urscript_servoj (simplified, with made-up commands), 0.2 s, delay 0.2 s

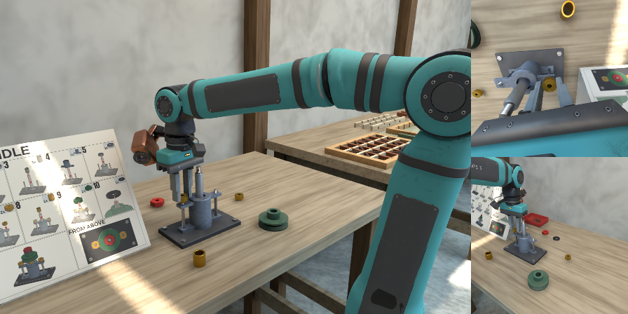R joints -22 -14 116 0 78 5, 474 172 113, 0 0 -100, -30 95 0, 26. Base. Camera -326 541 489, 80 -52 -31, -55 -84 0
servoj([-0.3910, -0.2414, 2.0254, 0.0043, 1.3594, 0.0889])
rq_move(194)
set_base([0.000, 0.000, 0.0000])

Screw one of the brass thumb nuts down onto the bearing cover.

servoj([-0.3943, -0.2423, 2.0259, -0.0006, 1.3580, 1.1946])
rq_move(255)
set_base([0.000, 0.000, 0.0001])
